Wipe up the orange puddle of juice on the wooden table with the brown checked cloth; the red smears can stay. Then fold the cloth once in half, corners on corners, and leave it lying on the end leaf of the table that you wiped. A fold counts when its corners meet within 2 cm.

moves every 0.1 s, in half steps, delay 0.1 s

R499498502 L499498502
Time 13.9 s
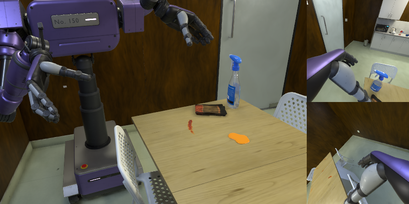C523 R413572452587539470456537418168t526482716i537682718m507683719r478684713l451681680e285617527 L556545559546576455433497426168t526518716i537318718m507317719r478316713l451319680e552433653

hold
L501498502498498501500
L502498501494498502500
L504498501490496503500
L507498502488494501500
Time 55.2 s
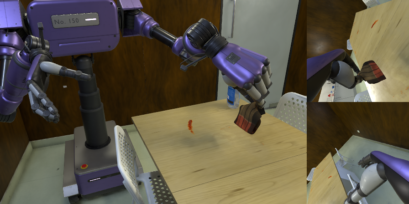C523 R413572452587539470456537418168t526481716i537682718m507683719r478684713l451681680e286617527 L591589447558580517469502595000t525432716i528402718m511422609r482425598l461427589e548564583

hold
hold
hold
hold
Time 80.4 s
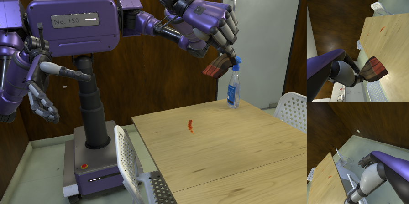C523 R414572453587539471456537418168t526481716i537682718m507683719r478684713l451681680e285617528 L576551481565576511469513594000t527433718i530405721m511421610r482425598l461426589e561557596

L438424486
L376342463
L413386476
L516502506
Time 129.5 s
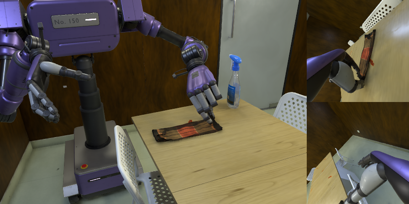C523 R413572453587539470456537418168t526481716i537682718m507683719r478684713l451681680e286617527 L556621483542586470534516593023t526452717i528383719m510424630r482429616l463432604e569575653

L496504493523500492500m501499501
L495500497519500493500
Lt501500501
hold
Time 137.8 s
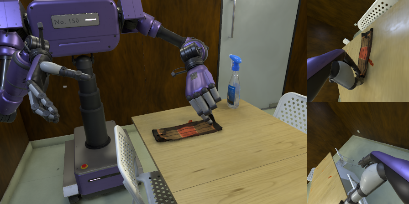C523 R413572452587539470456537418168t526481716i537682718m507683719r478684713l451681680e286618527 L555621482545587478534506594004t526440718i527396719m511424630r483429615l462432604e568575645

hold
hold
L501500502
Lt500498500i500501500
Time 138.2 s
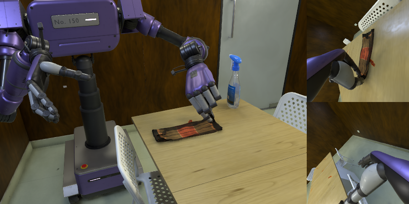C523 R413572452587539470456537418168t526481716i537682718m507683719r478684713l451681680e286618527 L555619482545587478534506594004t526440718i527396719m511424630r483429615l462432604e569574644

Lt500495500i501504500
Lt500495500
Lt500495500i501505500
Lt500495500i500504500
Lt500495500i500504500
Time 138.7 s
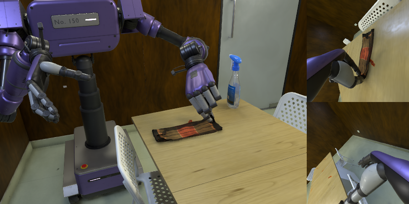C523 R413572452587539470456537418168t526481716i537682718m507683719r478684713l451681680e286618527 L555619482545587478534506594000t527435718i528401720m511424630r483429615l462432604e569574644

Lt500495500i500505500
Lt499495500i500505500
Lt500495500i501505500
Lt500494499i501507499
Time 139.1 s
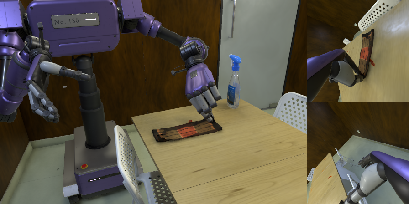C523 R413572452587539470456537418168t526481716i537682718m507683719r478684713l451681680e286618527 L555619482545587478534506594000t527431718i528405720m511424630r483429615l462432604e569574644

Li501506499
Lt500490497i501509497m500500498r500500498l501500498
Lt501485495i502514495m500501494r500500495l501499495
Lt501481494i503518494r500500495
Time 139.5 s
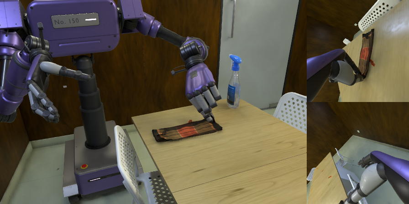C523 R413572452587539470456537418168t526481716i537682718m507683719r478684713l451681680e286618527 L555619482545587478534506594000t526430719i528406721m511424629r483429614l463432603e569574644

Lm500500494r500500495l501499496
Lm500500494r500499495l501499496
Lm500500494r500499495l501499496
Lm500500495r499499495l501499496
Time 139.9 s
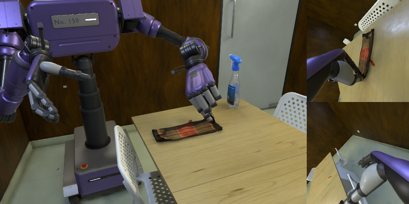C523 R413572452587539470456537418168t526481716i537682718m507683719r478684713l451681680e286618527 L555619482545587478534506594000t526430719i528406721m511424621r483429608l463430598e569574644

Lm500500495r499499495l500499496
Lm500500495r499499495l500499496
Lm500499495r500499495l500499496
Lr500498497l500499497
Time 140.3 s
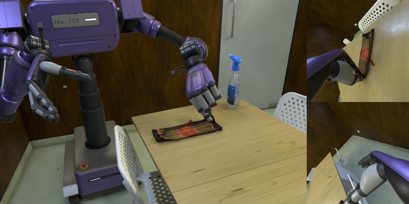C523 R413572452587539470456537418168t526481716i537682718m507683719r478684713l451681680e286618527 L555619482545587478534506594000t526430719i528406721m511424615r483428602l462428592e569574644

Lm500498497r500498498l500499498
L500490500m500498498r499497498
L498480499
L497476497496498501500
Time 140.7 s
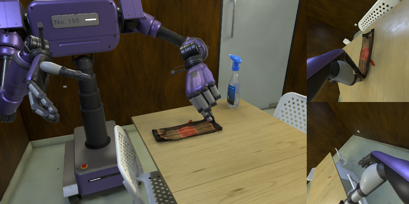C523 R413572452587539470456537418168t526481716i537682718m507683719r478684713l451681680e286618527 L555619482545587478534506594000t526430719i528406721m511422610r483426599l462427589e569574644

L495476497492498502500
L497478497490496503500
L496478495488494503500r500499499
L497484497492496502500
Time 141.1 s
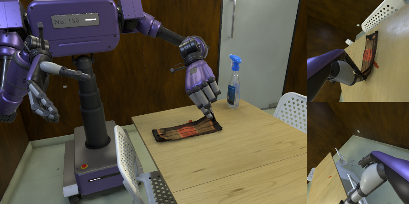C523 R413572453587539470456537418168t526481716i537682718m507683719r478684713l451681680e286618527 L555614480544586474532512594000t526430719i528406721m511422610r482425598l461427589e568574645

hold
hold
hold
hold
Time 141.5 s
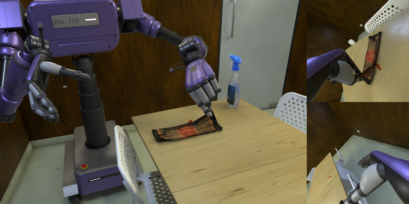C523 R413572452587539470456537418168t526481716i537682718m507683719r478684713l451681680e286618527 L554612479544586473531514594000t526430719i528406721m511422610r483425598l461427589e568575645

hold
hold
hold
hold
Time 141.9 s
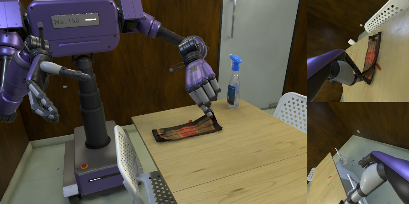C523 R413572452587539470456537418168t526481716i537682718m507683719r478684713l451681680e286618527 L554612479544586473531514594000t526429719i528406721m511422610r483425598l461427589e568575645

hold
R505498503500498500500
R516498504499496502500
R526498505495492505500
R539498506493488506500
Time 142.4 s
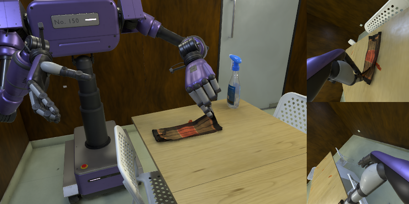C523 R416572453587540472457536417168t526481716i537682718m507683719r478684713l451681680e287617526 L554612479544586473531514594000t526430719i528406721m511422610r483425598l461427589e568575645

R552500509494484508500
R563500512492480510500e515478471
R573500515489476511500
R579502516487472514500
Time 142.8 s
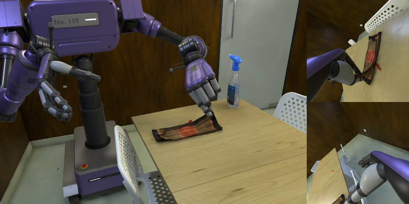C523 R426573455587544480465530411168t526481716i537682718m507683719r478684713l451681680e290614523 L554612479544586473531514594000t526430719i528406721m511422610r483425598l461427589e568575645

R584506519485470514500e523470463
R589506521483468515500e522464461
R591508523481466515500e526462460
R592508525479466516500e529458461
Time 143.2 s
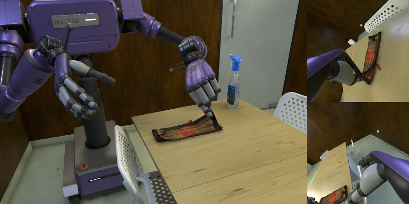C523 R447575460584555496486514402168t526481716i537682718m507683719r478684713l451681680e297605512 L554612479544586473531514594000t525430719i528406721m511422610r483425598l461427589e568575646

R589514523480466518500e531456461
R587516522479466516500e531452462
R582518521478466516500e529452461
R578518518475468515500e527450464
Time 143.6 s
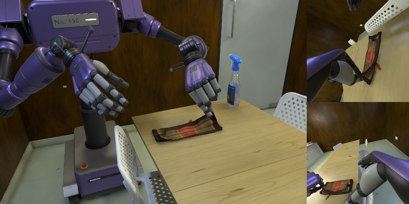C523 R464579465575565507509501400168t526481716i537682718m507683719r478684713l451681680e302596505 L554612479544586473531514594000t526429719i528406721m511422610r483425598l461427589e568575646

R570518514475470515500e528450467
R564518507475472513500e527450470
R556520501476474513500e526450472
R548520495476476511500e524452475
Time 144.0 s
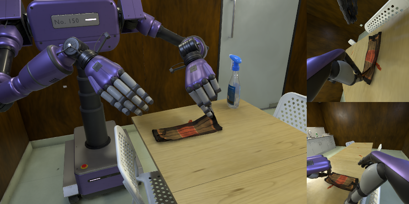C523 R480585468563577512535486407168t526481716i537682718m507683719r478684713l451681680e309583497 L554612479544586473531514594000t525429719i528406721m511422610r483425598l461427589e568575646

R543516490476478511500e523454477
R536514488476480511500e524456481
R531512483477482508500e521458484
R526508481479486506500e517462487
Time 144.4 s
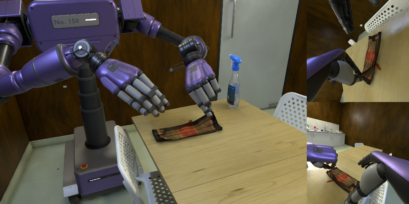C523 R490591465551585509555476420168t526481716i537682718m507683719r478684713l451681680e315571490 L554612479544586473531514594000t525430719i528406721m511422610r483425598l461427589e568575646

R520506476481488505500e518466489
R517504477483490505500e516470491
R511502478485492504500e514474492
R507500481488494503500e511480495
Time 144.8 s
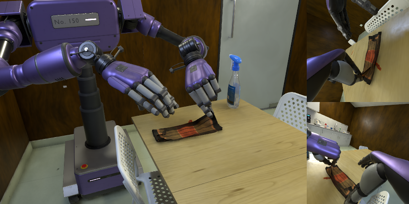C523 R495594460544590503566470431168t526481716i537682718m507683719r478684713l451681680e318561487 L554612479544586473531514594000t525430719i528406721m511422610r483425598l461427589e568575646

R505500482490494501500e512486497
R505498486492496500500
R500498494
R499496498498500499500
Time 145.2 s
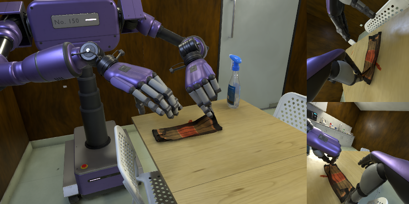C523 R496594455541591498570467437168t526481716i537682718m507683719r478684713l451681680e320556485 L554612479544586473531514594000t525429719i528406721m511422610r483425598l461427589e568575645

hold
hold
hold
hold
